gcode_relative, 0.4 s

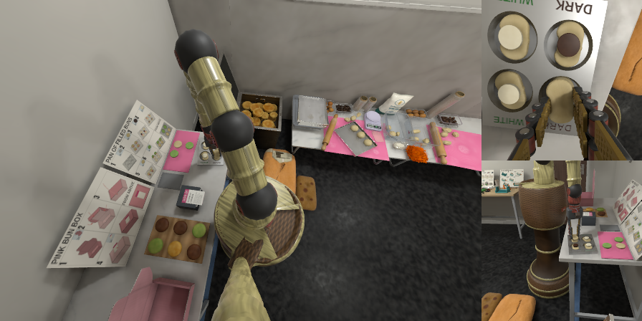R 419 -234 55, 0 0 -100, -74 -67 0, 31. Base. Camera 11 134 1032, 23 -37 -90, -85 -53 0

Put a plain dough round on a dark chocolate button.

G91 G1 X-0.8 Y-0.4 Z-4.5 A0.0 B0.0 C0.0 S31.1
